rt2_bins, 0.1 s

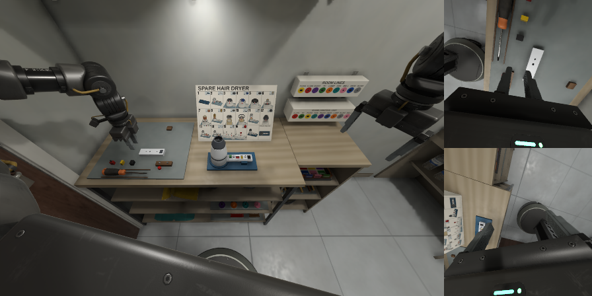R 485 -310 341, 0 0 -100, -73 -69 0, 110. L 476 490 151, -2 5 -100, 97 23 0, 26. Base. Camera 126 17 640, 64 14 -76, 21 -98 0

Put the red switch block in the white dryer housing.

0 128 128 128 128 128 128 0 123 145 122 126 127 127 195 128 128 128
